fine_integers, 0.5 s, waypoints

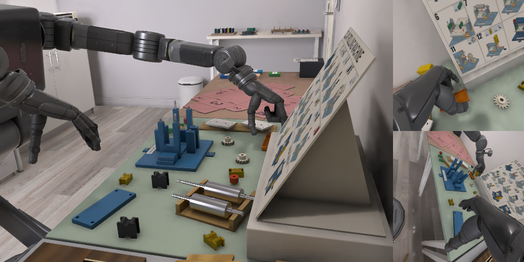R 380 -210 121, 0 0 -100, 64 77 0, 96, tips 15 -12 123, 21 106 124, 4 106 125, -13 107 122, -28 104 102. L 753 138 56, 5 -29 -96, -100 3 -7, 38, tips 15 -11 124, 15 -83 125, 6 -44 74, -10 -40 66, -22 -40 60. Base. Camera 844 -795 402, -28 90 -34, 96 28 -5
37994,-20981,12077,10723,29503,21,9600,1494,-1206,12305,2111,10568,12423,395,10635,12531,-1255,10672,12162,-2816,10437,10222,75290,13828,5576,20429,-21335,3740,3765,1534,-1085,12387,1516,-8317,12538,629,-4383,7423,-984,-4022,6588,-2160,-3952,5971,0,0,0

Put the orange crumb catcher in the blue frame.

38002,-20980,12085,10723,29504,16,9600,1492,-1200,12307,2112,10562,12425,393,10631,12533,-1256,10666,12164,-2816,10434,10224,75170,13752,3151,20426,-21344,3783,3777,1524,-1087,12398,1475,-8324,12541,629,-4380,7360,-1067,-4019,6603,-2119,-3976,5980,23,27,2
